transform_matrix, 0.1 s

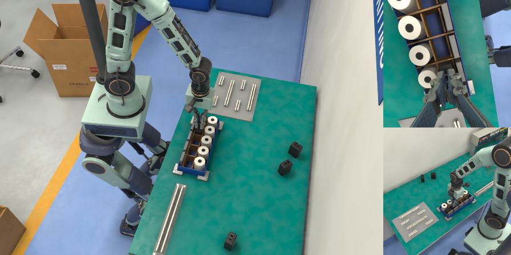R 318 -19 887, 0 0 -100, -99 16 0, 5. Base. Camera 387 -913 2000, -7 61 -79, 99 11 0
matrix: -0.161 -0.987 0.002 0.318 -0.987 0.161 0.000 -0.019 0.000 -0.002 -1.000 0.887; gripper: 0.005
base: 0.000 0.000 0.000

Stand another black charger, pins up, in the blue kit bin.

matrix: -0.161 -0.987 0.002 0.317 -0.987 0.161 -0.001 -0.018 0.000 -0.002 -1.000 0.885; gripper: 0.020
